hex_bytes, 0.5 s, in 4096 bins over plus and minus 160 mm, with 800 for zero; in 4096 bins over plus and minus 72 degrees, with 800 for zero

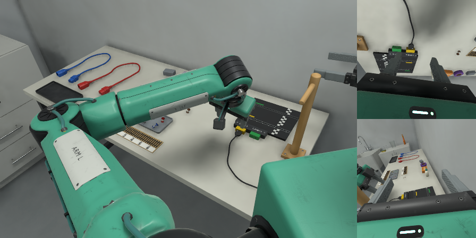R 369 394 652, -77 11 63, 64 5 77, 110. L 111 517 594, 9 92 38, -81 -15 56, 65. Camera 1433, -5 65 76, 100 8 0

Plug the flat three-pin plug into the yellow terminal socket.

done
